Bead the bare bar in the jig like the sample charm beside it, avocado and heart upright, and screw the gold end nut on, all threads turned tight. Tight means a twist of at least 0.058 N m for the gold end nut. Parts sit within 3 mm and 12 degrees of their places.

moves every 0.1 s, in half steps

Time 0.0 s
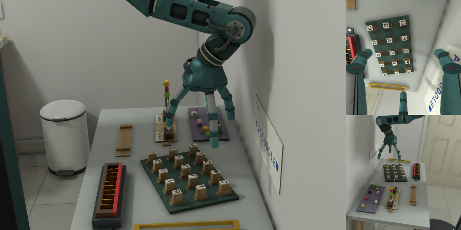C524 R513616495500600500594500467147t500416653i573542653m427542653e471534506

hold
R500498500t500506500i495497500m505497500
R502496499t500512500i490494500m510494500
Rt500511500i490494500m510494500
Rt500509500i491495500m509495500
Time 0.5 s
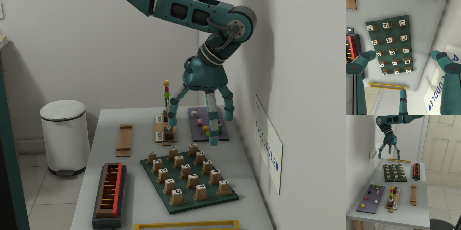C524 R513616495500600500594500467130t500426653i564537653m436537653e471533506

Rt500506500i491495500m509495500
Rt500505500i491495500m509495500
Rt500505500i491495500m509495500
Rt500507500i491495500m509495500
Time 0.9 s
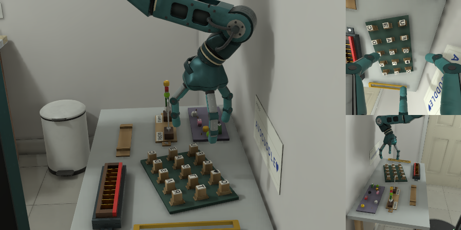C524 R513616495500600500594500467110t500434653i554531653m446531653e471533506

Rt500508500i491495500m509495500
Rt500508500i490494500m510494500
Rt500508500i490494500m510494500
Rt500508500i490494500m510494500 B498500503
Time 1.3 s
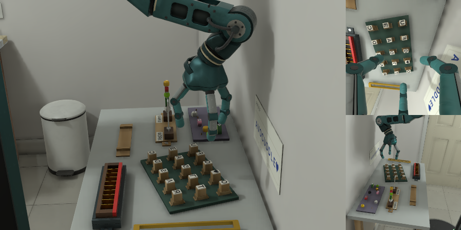C524 R513616495500600500594500467086t500443653i542525653m458525653e471533506

Rt500508500i490494500m510494500 B489500515
Rt500508500i489494500m511494500 B476499534
R495496505t500511500i489494500m511494500 B464498552
Rt500512500i489493500m511493500 B457498561
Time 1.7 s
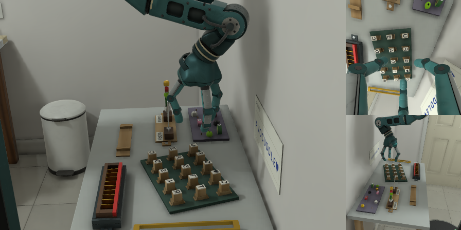C524 R509617508500600500597501475061t500454653i530517653m470518653e465533516

R491494507t500513500i490494500m510494500 B456498560
Rt500513499i494497499m506497499 B461498554
Rt500513499i496498499m504498499 B472499540
Rt500503499i495497498m505497498 B486500519
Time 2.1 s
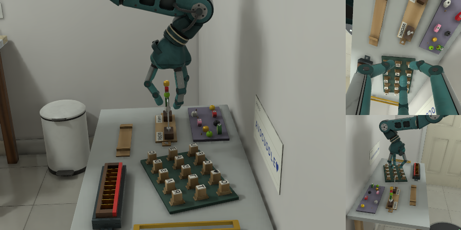C524 R494615533501600500599499490036t500470652i521512652m479512652e451534533

Rt500509497i486492494m514492494
R509506495t500503500i500500501m500500501
Ri504502502
Rt500498501i505503502m495503502
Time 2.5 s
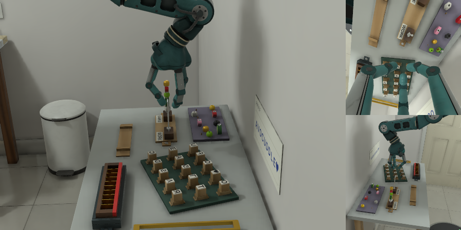C524 R495616533500600500600500491026t500476652i517510652m483510652e451533534

Rt500501501i503502501m497502501
hold
hold
hold
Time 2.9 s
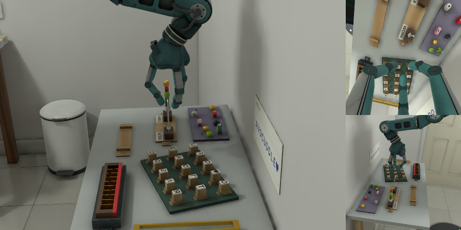C524 R494616533500600500600500491029t500476653i520511652m480511652e451533534

hold
hold
hold
R503498503501496498500
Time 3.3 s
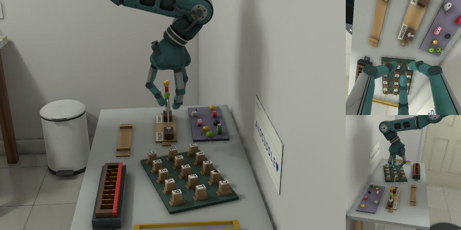C524 R494616533500600500600500491029t500477653i520511652m480511653e451533534

R510498507503490495500
R521498515506482492500
R527496524509474487500
R535490530512466482500
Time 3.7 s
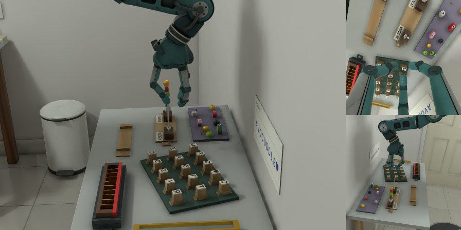C524 R498615536506600504600494502029t500477653i520511652m480511653e451533535

R537488535511458480500
R541482543513450480500
R541480551513442478500
R542474555512434476500
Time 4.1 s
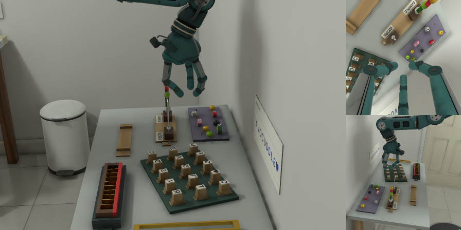C524 R507612545516597517591478535029t500477653i520511652m480511653e450534539

R537472558510428476500
R531468560508424477500
R522466558505420480500
R516464556499416482500
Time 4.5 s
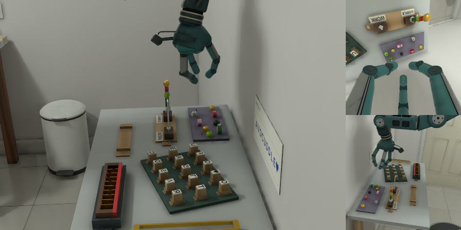C524 R513605558518593533556463574029t500477653i520511653m480511653e448536544

R512462551495414483500
R506462544491414484500
R501462535487416485500
R497464528482420486500
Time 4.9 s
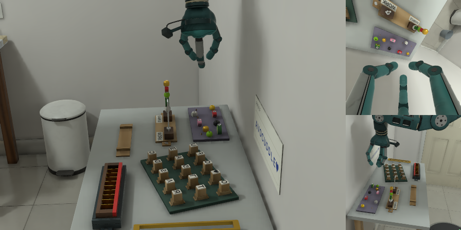C524 R515597567507593535498465594029t500477653i520511653m480511653e446538550

R498464521478426489500
R498464515476430490500
R500466506477436492500
R501470502476444494500
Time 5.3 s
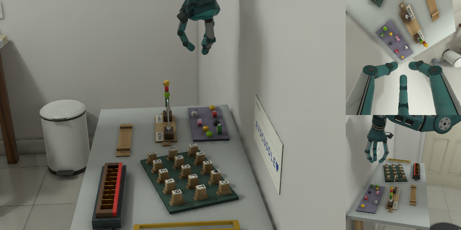C524 R514590570500598521450482585029t500477653i520511653m480511653e443540555

R500472500476454494500
R501474498478462494500
R501478498482468495500
R501480498487476497500
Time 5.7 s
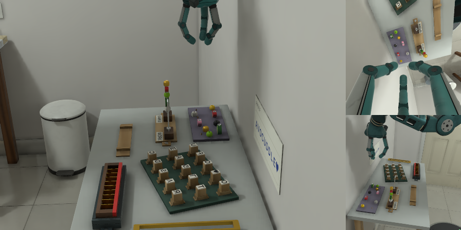C524 R515585569500600504427497568029t500477653i520511653m480511653e441541558

R501488498491486498500
R502494499496492499500
hold
hold
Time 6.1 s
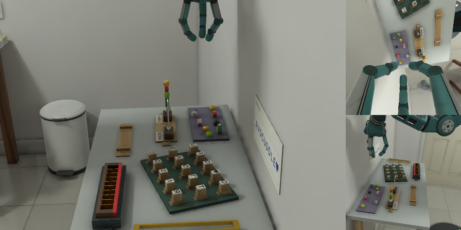C524 R515583569500600500422500562029t500477653i520511653m480511653e441541558

R495504512
R492508523500500500500
R488514532500492500500
R489520536500482500500
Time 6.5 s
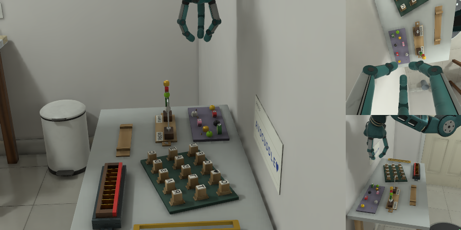C524 R514584573500600500420500561029t500477653i520511653m480511653e440542560

R487528541500474500500
R487532543500472500500
R488532539500474500500
R489530534500480500500
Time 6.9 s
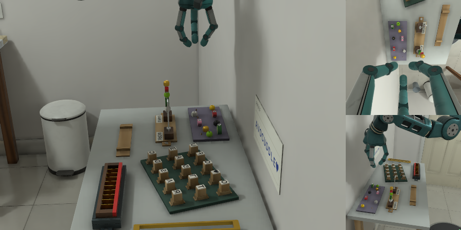C524 R511591581500600500411500545029t500477653i520511653m480511653e436544562

R491528527
R495522520
R498514509
hold
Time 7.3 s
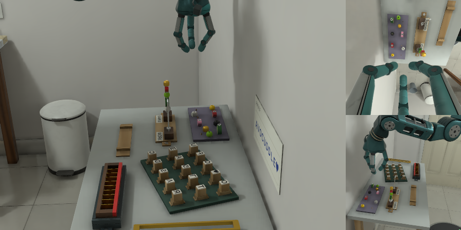C524 R510595585500600500409500541029t500477653i520511653m480511653e435545564

R500500500
hold
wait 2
R500502500
R500510500e499512498
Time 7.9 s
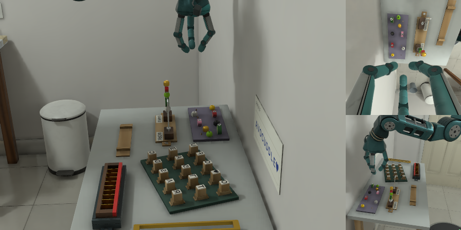C524 R510595585500600500409500541029t500477653i520511653m480511653e435545564

R499524498e499526498
R499536498e500538500
R500544500e500542500
R501554502e500544500
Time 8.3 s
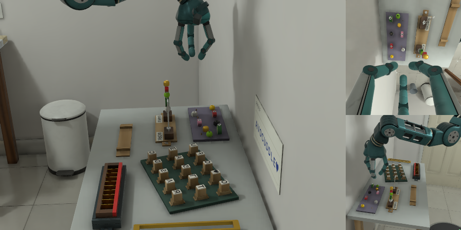C524 R510602585500600500409500541029t500477653i520511653m480511653e435552564

R500552500e500544500
R500546500e499544498
R500542500e499544498
R500544500e500544500
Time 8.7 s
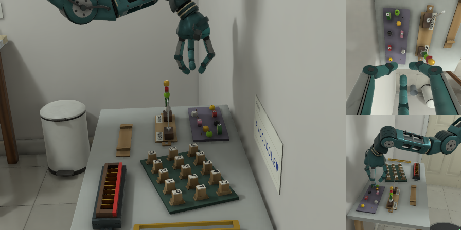C524 R510613585500600500409500541029t500477653i520511653m480511653e435561564

R500544500e500544500
R500544500e499544498
R500544500e499544498
R500542500e499544498
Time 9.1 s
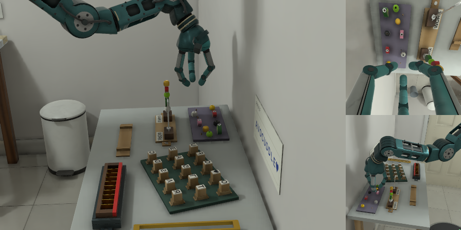C524 R510622585500600500409500541029t500477653i520511653m480511653e435570564

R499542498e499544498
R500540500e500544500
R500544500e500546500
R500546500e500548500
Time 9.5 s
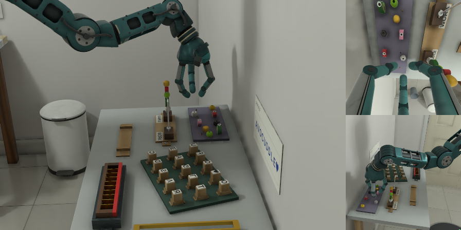C524 R510631585500600500409500541029t500477653i520511653m480511653e435579564

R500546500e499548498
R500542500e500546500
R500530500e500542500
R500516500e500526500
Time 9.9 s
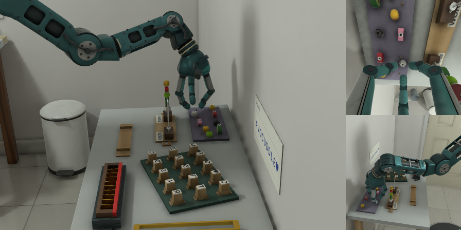C524 R510640585500600500409500541029t500477653i520511653m480511653e435589564

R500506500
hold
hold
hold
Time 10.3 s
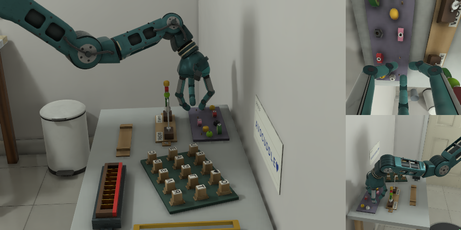C524 R510640585500600500409500541029t500477653i520511653m480511653e435590564

hold
R499500496 B501500501
R496500493 B503500504
R492500492 B506500508
R487502489500502500500 B509500512
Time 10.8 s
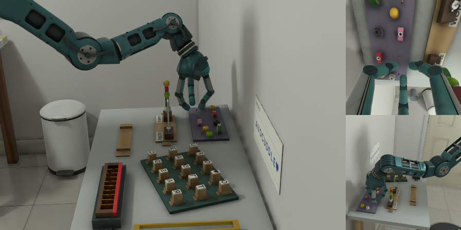C524 R509640586500600500408500540029t500477653i520511653m480511653e435591564

R484502486500504500500 B511500515
R484502480500504500500 B513500517
R482502472500506500500 B514500519
R480500466500506500500 B515500520
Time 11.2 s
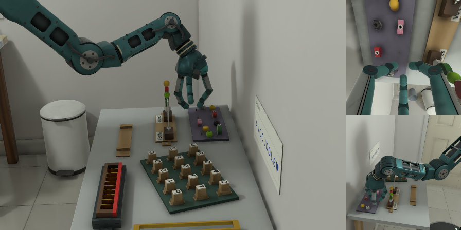C524 R509640589501600500408500538029t500477653i520511653m480511653e435595565

R480500464501508502500 B515500522
R482500464501508502500 B516500522
R485502461498508501500 B515500521
R487502460498508501500 B514500519
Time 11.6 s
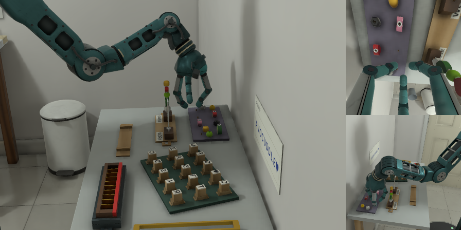C524 R508640590500600500407500538029t500477653i520511653m480511653e436599564

R489500461500508500500 B512500518
R492498465500506500500 B511500516
R493500469500506500500 B508500512
R497500474500506500500 B506500508
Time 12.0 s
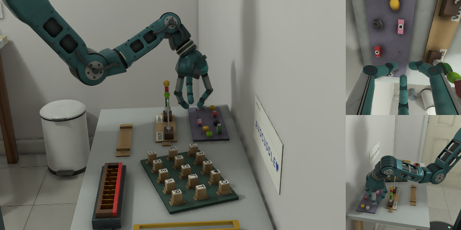C524 R509640589500600500408500538029t500477653i520511653m480511653e438602564

R502500479500506500500 B503500505
R505500482
R504500486500502500500
R504500491500502500500
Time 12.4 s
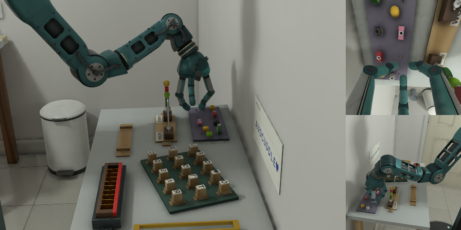C524 R510640586500600500408500540029t500477653i520511653m480511653e438603562

R502500493
hold
hold
R501500502
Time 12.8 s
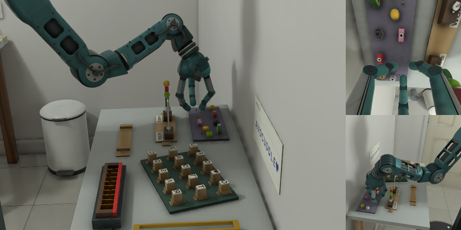C524 R510640585500600500409500541029t500477653i520511653m480511653e438602562

R504498507500504500500
R508498514500508500500
R509498516500516500500
R508498512500524500500
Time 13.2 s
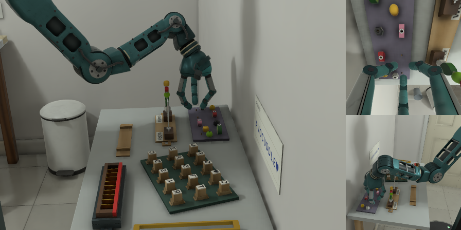C524 R511640588500600500412500548029t500477653i520511653m480511653e440601564

R505498511500532500500
R505498511500536500500
R505498511500538500500
R507498510500538500500
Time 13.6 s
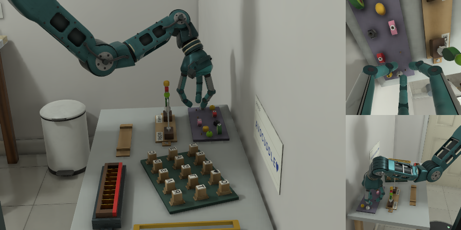C524 R513640590500600500428500569029t500477653i520511653m480511653e444597568

R507498510500538500500
R505498511500536500500
R505496511500536500500
R505496511498538501500
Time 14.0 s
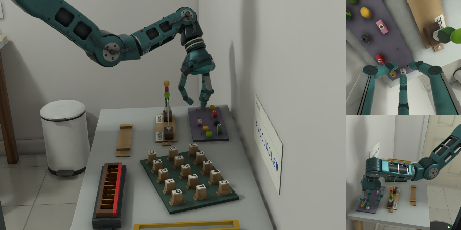C524 R514639592500600500448500586029t500477653i520511653m480511653e448592572

R505498511498538501500
R505498511500536500500
R507498509500532500500
R507498509500528500500
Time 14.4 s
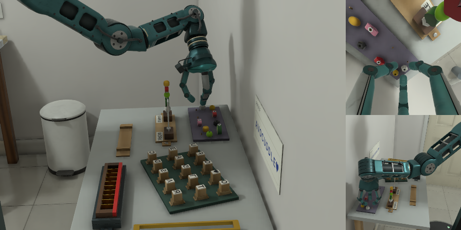C524 R515639594500600500471500596029t500477653i520511653m480511653e454585576

R508500514500520500500
R510502520
R508500514
hold
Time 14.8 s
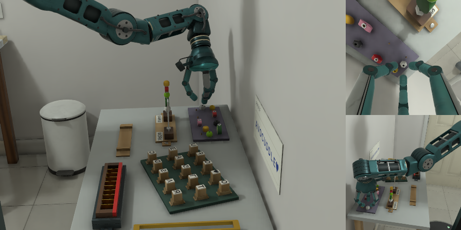C524 R517639597500600500478500597029t500477653i520511653m480511653e457578579

R500500500
hold
R500502500
R500514500500502500500
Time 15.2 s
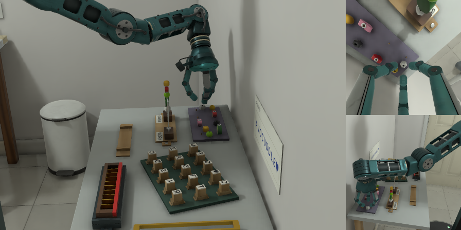C524 R517639597500600500477500597029t500477653i520511653m480511653e457578579

R499528502
R498532501
R500526500
R500514500
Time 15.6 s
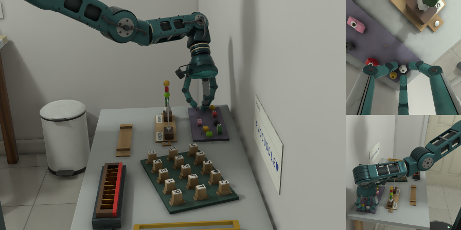C524 R517645597500600500478500598029t500477653i520511653m480511653e458577579

R500504500
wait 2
Rt500505500i496497500m505497500
hold
Rt500505500i495497500
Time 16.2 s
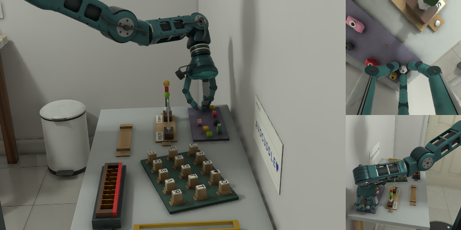C524 R517645597500600500478500598023t500480653i517510653m483510653e458577579

Rt500505500i495497500m505497500
Rt500505500i495497500m505497500
Rt500505500i495497500m505497500
Rt500501499i498499499m502499499
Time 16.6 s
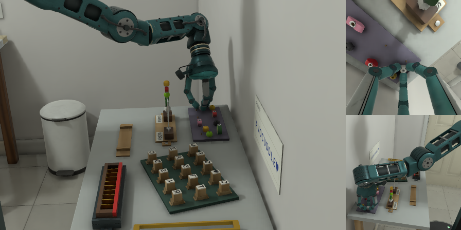C524 R517645597500600500478500598014t500485653i513508653m487508654e458577579

Rt500504497i494497496m506496496
R500502500t500507496i491495494m509495494
hold
R500494500i492495496
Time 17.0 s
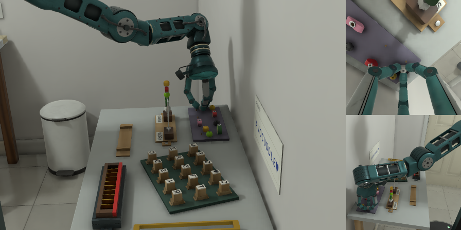C524 R517646597500600500478500598012t500485652i512507652m488507652e458577579

R500480500
R498466494500498500500
R496452487500496500500
R492452479501488502500
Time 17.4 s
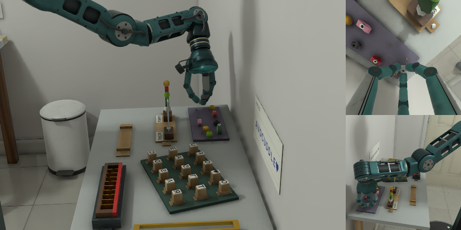C524 R516639596500600500477500597012t500485652i513507652m488507652e456580578

R492458479501476502500
R492468477500468500500
R490472478500464500500
R489472476500464500500
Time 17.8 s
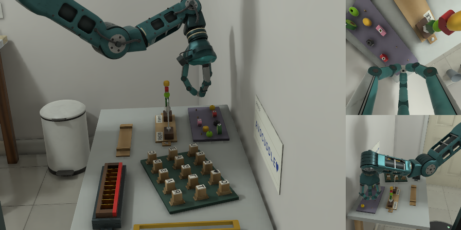C524 R514632592500600500457500591012t500485652i513507652m488507652e452588574

R489472476500464500500
R491472474500464500500
R491472474500464500500
R489474474498464501500
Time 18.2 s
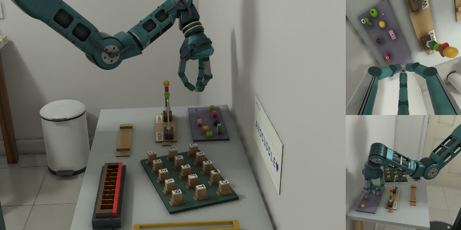C524 R512625586500600501436500577012t500485652i513507652m488507652e448593569

R489476474498462501500
R488476472500462500500
R488476470500464500500
R488478470500464500500
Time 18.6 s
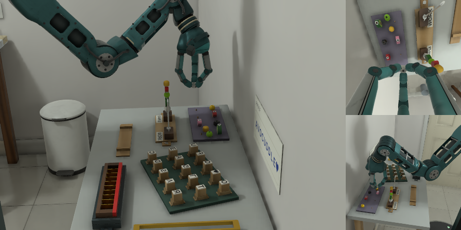C524 R510620581500600500418500557012t500485652i513507652m488507652e445597565

R490478472500464500500
R486478466501470502500
R482474459501482502500
R481476455501492502500
